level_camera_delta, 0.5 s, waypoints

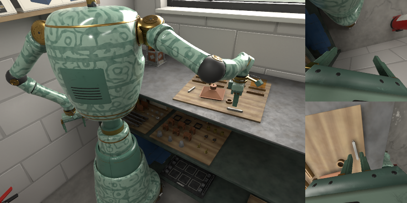R 377 576 849, 0 100 -1, -47 -1 -88, 22. L -559 851 1049, -1 100 1, -91 0 -42, 110. Base. Camera 1497, -3 54 84, 100 6 0

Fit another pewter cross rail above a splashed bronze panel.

R503534498500500500504 L500500500 B500500500
